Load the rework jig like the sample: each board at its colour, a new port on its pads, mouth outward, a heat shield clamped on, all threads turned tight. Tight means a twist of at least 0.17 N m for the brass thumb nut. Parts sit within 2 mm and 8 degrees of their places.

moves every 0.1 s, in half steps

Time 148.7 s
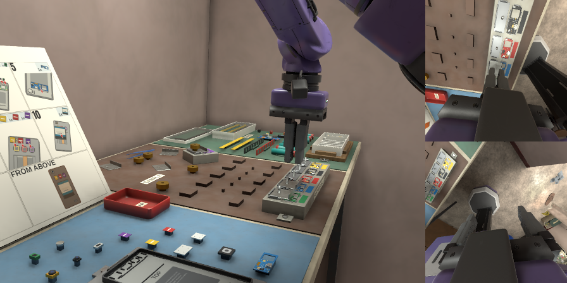C512 R626485452499600501585500552094e704461443 L541542423499600501591501458008e503449359

B554500494
B558500494
B556499494
B549500495
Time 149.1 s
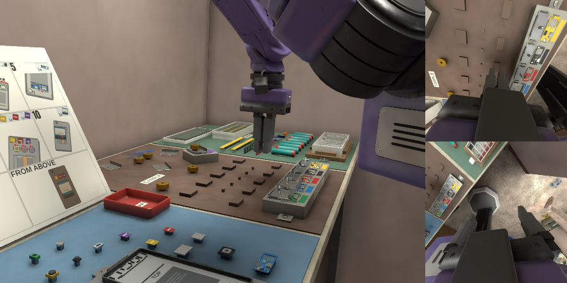C512 R615486474500600500586500551094e694461461 L529543446500600499590500456008e491449381

B537500498
B521500499
hold
hold
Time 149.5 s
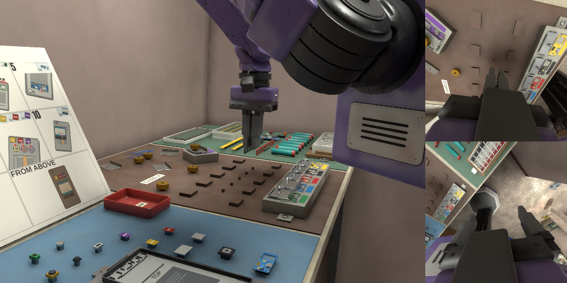C512 R611486481500600499586500550094e689461470 L525544454500600499590500456008e486449391

hold
hold
hold
hold
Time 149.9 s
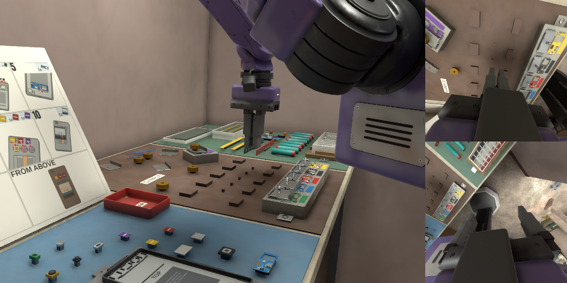C512 R612486480500600500586500550094e689461469 L526543453500600500590500456008e486449390

hold
hold
hold
hold
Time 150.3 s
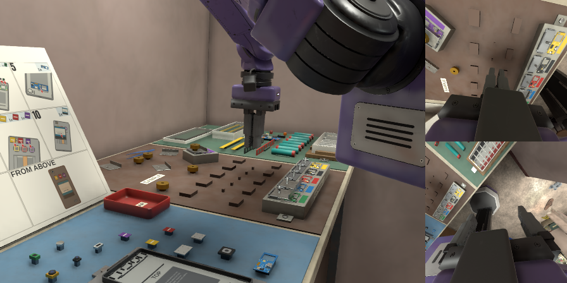C512 R612486480500600500586500550094e689461469 L526543452500600500590500456008e486449390

L487500502500496500504
L470500504500492500500
L441500507500480500500
L411500514500470500500
